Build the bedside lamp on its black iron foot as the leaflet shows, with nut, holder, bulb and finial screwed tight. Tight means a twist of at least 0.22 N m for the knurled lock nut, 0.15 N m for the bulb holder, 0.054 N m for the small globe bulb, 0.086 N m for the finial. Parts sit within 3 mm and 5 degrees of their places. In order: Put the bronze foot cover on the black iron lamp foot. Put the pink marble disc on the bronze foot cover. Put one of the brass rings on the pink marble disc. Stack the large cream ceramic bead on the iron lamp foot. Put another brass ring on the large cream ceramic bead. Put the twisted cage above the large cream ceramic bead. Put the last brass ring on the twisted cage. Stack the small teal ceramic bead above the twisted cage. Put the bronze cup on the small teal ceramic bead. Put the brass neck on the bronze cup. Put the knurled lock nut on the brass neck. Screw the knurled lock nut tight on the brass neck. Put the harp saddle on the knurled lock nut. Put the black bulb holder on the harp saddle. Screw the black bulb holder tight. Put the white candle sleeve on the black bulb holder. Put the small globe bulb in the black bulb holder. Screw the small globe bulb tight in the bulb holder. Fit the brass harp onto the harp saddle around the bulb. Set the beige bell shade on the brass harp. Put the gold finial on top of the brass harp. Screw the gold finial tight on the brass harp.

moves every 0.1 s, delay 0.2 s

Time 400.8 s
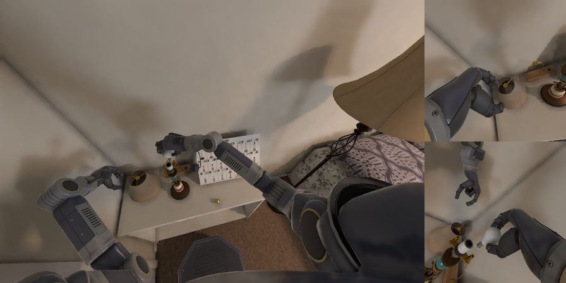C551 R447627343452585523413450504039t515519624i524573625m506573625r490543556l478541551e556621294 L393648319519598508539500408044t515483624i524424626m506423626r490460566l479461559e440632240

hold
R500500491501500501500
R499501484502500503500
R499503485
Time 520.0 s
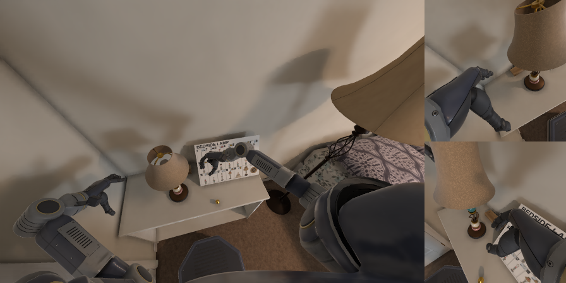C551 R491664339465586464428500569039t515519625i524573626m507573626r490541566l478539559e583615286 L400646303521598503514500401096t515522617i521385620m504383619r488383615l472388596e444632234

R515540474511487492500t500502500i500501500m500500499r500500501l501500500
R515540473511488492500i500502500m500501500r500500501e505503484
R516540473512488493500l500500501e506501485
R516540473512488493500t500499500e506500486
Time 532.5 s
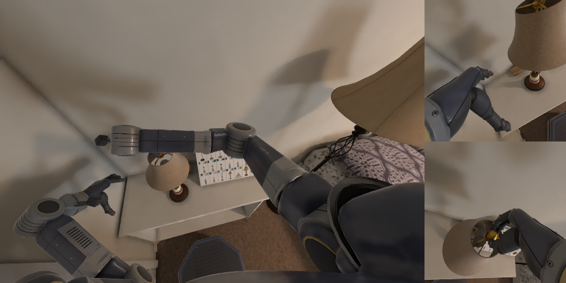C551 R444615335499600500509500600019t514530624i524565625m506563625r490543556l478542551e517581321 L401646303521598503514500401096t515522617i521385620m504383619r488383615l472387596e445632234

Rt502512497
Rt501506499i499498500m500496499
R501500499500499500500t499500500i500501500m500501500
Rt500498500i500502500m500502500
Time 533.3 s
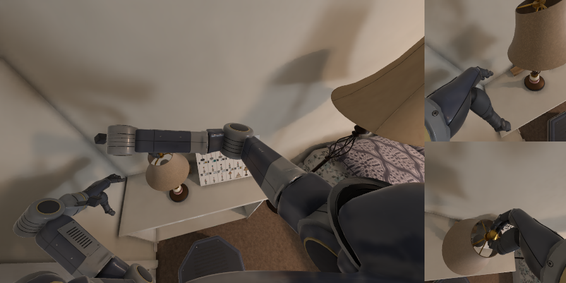C551 R444615335500600500510500600023t515528625i524567625m506566625r490543556l478542551e516581321 L400646302521598503514500401096t515522617i521385620m504383619r488383615l472387596e445632234

R502499499499455500500i500501500m500503500r500498506l501498506e541503510
R501499499499455501500r500499504l500499504
R500499499500455501500r500500502l500500502
R500499499500455501500r500500502l500500502e528502502
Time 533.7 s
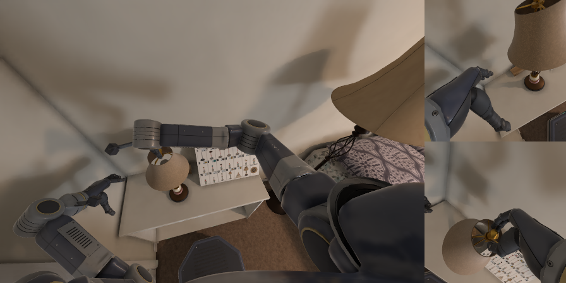C551 R443615336501600500460500592033t514523625i524571625m506571625r490541559l478541553e532581326 L401646302521598503514500401096t515522617i521385620m504383619r488383615l472387596e445632234

R501499499499455501500r500499503
R501499499499455501500r500500502
R501499499499456501500r500500502l501500501
R501499499500456501500
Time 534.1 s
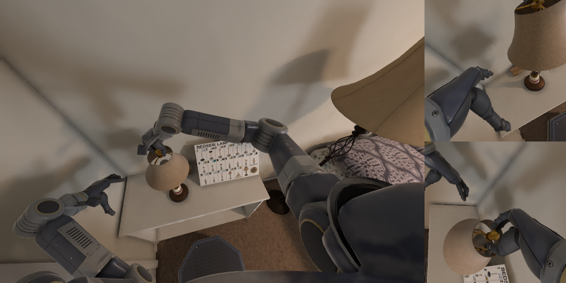C551 R443615335501600500407501538034t514522625i524571625m506572625r490540563l478540557e543582327 L400646302521598503514500401096t515522617i521385620m504383619r488383615l472387596e445632234

R501499499500455501500r500500502l500500501
R501499499500455500500r500500501l500499501
R500499499500455500500e464484499
R500499498500455500500
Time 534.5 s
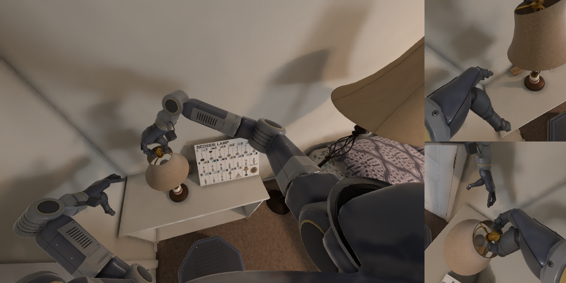C551 R443615335500600500404500471034t514522625i524571625m506572625r490540565l479540558e539582326 L400646302521598503514500401096t515522617i521385620m504383619r488383615l472387596e445632234

R501499499500458500500
R501499499500474501500
R502499498500491501500
R503500499
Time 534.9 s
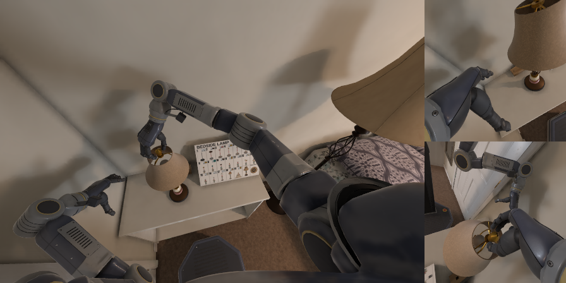C551 R443615335501600500443500418034t514522625i524571625m506572625r490540566l478539559e522574325 L400646302521598503514500401096t515522617i521385620m504383619r488383615l472387596e445632234

hold
hold
hold
hold
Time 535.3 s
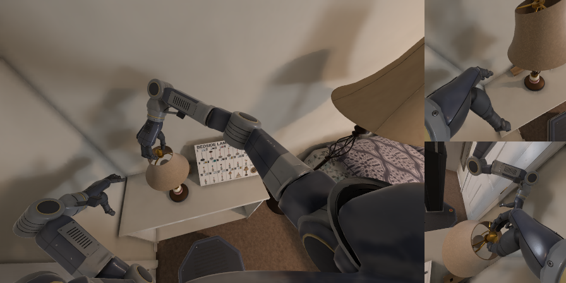C551 R443615335500600499449499414034t514522625i524571625m506572625r490540566l478539559e520573324 L401646302521598503514500401096t515522617i521385620m504383619r488383615l472387596e445632234

hold
R501500499
hold
hold
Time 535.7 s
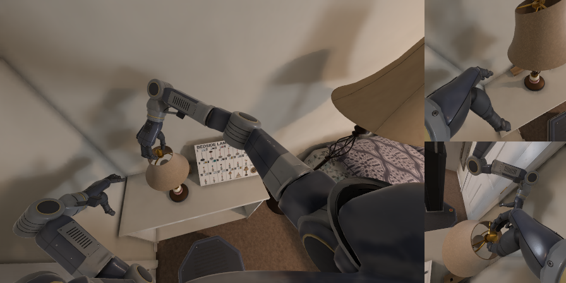C551 R443615335500600500449500414034t514522625i524571625m506572625r490540566l478539559e520573324 L401646302521598503514500401096t515522617i521385620m504383619r488383615l472387596e445632234

hold
R501499500t501506500i500495500m500495500
hold
R501499500i500495500m500495500
Rt500500499i500495500m500495500
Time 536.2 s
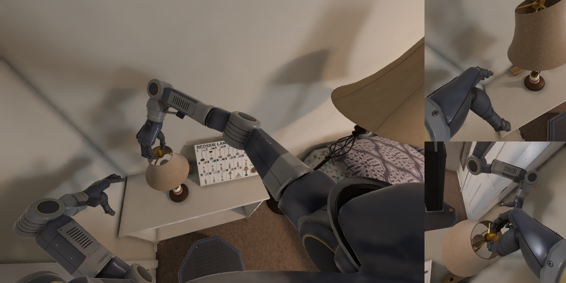C551 R443615335500600500449500414029t515525625i524568625m506569625r490540566l478539559e519573324 L400646302521598503514500401096t515522617i521385620m504383619r488383615l472387596e445632234

Rt500499500i500495500m500495500
R502499498i500494500m500495500
Ri500499500m500495500
Rm500495500
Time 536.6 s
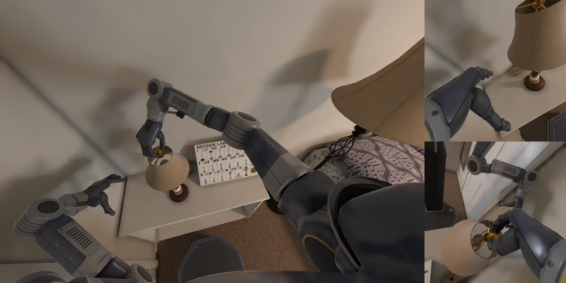C551 R443615336500600500449500414023t515526624i524563626m506563625r490540566l478539559e519573324 L400646302521598503514500401096t515522617i521385620m504383619r488383615l472387596e445632234

Rm500495500
R502500500500503500500t500506499i499495499m500499499
R502500499500518500500t501511498i499493499m500497498r500501498l501500498e521507506
R502500499501535500500t500509498i499495499m500498498r500500497
R503500499500543500500t501509498m500497498l501500497
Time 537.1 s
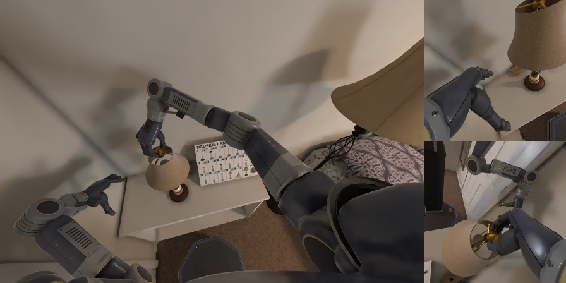C551 R443615336500600500448500415021t515525625i524562626m506559626r490540566l478539559e520573324 L401646302521598503514500401096t515522617i521384620m504383619r488383615l472387596e445632234

R502500498500544500500t502510498i499494498m500496498r500500497
R501499498500544500500t502511498r500500497l501500498e531508502
R501500498500544501500t502512497i499493498m500495498r500500497l501501498
R501500498500544501500r500500497l500500498
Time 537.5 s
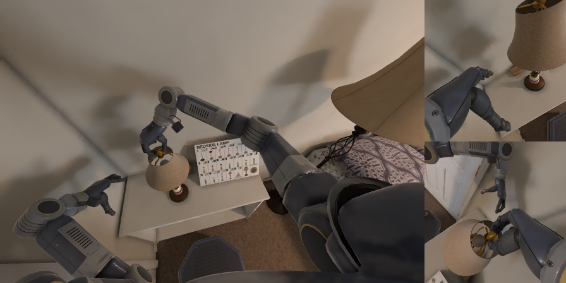C551 R443615336501600500413501451019t514527624i524562626m506560625r490540563l479539557e536580327 L401646302521598503514500401096t515522617i521384620m504383619r488383615l472387596e445632234

R500499498500544500500i499493498l500500498
R500500499500544500500r500501497l500500498
R500500499500544500500e488495501
R500500498500544500500
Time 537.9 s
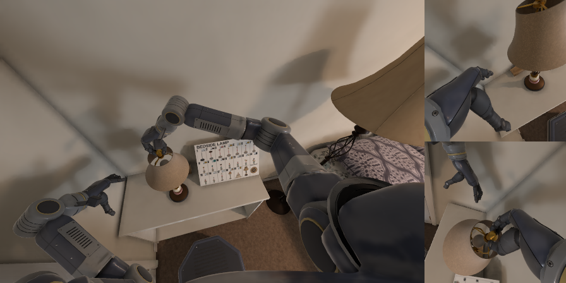C551 R443615336500600500403500524019t514527624i524561626m506560625r490540560l479539554e544581327 L400646302521598503514500401096t515522617i521384620m504383619r488383615l472387596e445632234

R501500499500544499500t503512497r499501498l500501499
R501500499500544499500e464495496
R501500499500544499500
R501500499500544499500r500502499l500501499e458495490
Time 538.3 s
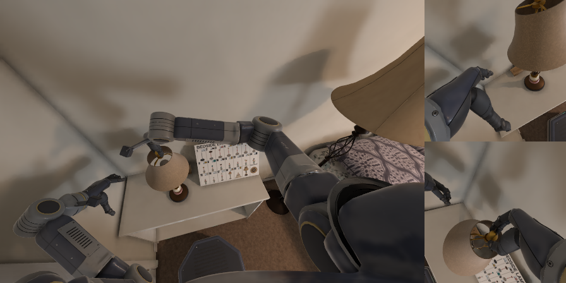C551 R443615336499600500432500573019t514527624i524561626m506560625r490541558l479540552e536580327 L400646302521598503514500401096t515522617i521384620m504383619r488383615l472387596e445632234

R501500498500542499500
R501499498500526499500
R502500498500509499500
R503500499500502499500t503510498
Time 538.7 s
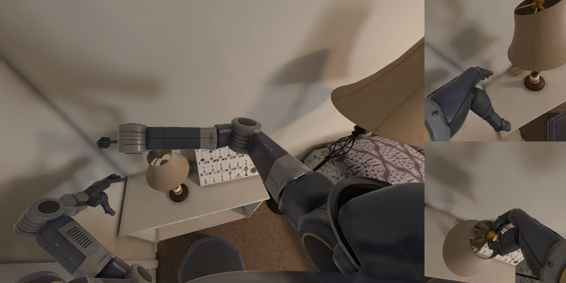C551 R443615336499600500491500600019t515527624i524561626m506560625r490542556l478541551e520578323 L400647302521598503514500401096t515522617i521384620m504383619r488383615l472387596e445632234

Rt503508498i499494498m500497499
hold
Rt501506499i499496499m500498499
Rt500502500i500499500m500499500
